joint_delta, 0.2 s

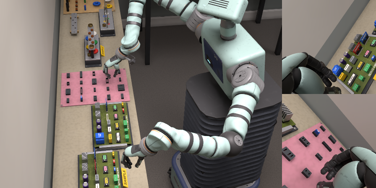R joints 119 71 -127 120 -147 58 -91, 525 -251 878, 0 0 -100, 98 -19 0, 13, tips 13 27 104, 20 52 106, 5 52 105. L joints 63 66 -13 71 109 -102 14, 618 416 1024, 0 0 -100, -90 44 0, 10, tips 13 -28 105, 18 -51 105, 4 -51 106. Torso joints 193. Base. Camera 868 1273 2160, -23 -71 -67, -95 31 0

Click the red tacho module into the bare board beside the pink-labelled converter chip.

R464586520485510465416500t500500500i500500500m500500500 L501500500499500500500499i500500501m500500500 B500500500
